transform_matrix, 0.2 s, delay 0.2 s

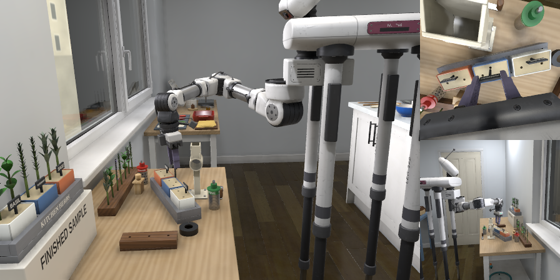R 628 66 149, -7 -4 -100, -53 85 0, 41. Base. Camera 320 1207 539, 15 -96 -25, -99 -15 -3
matrix: -0.845 -0.530 -0.069 0.628 -0.528 0.848 -0.040 0.066 0.080 0.002 -0.997 0.149; gripper: 0.041
base: 0.000 0.000 0.000

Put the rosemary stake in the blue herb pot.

matrix: -0.845 -0.530 -0.069 0.627 -0.529 0.848 -0.040 0.066 0.079 0.003 -0.997 0.130; gripper: 0.036
